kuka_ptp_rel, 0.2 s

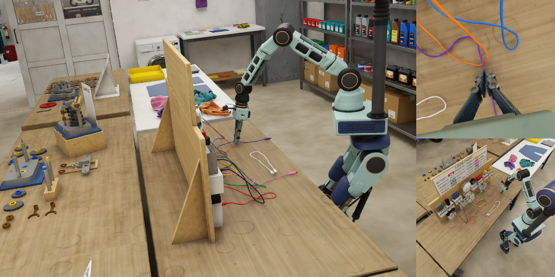R joints 2 48 -11 98 32 28 -59, 591 -70 28, 19 8 -98, 38 -92 0, 2. Torso joints 358. Base. Camera 230 2095 855, 22 -91 -34, -98 -20 -10

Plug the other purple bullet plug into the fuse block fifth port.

PTP_REL {A1 0.25, A2 0.01, A3 0.21, A4 -0.21, A5 -0.26, A6 0.23, A7 -0.59}
GRIP(0.0)
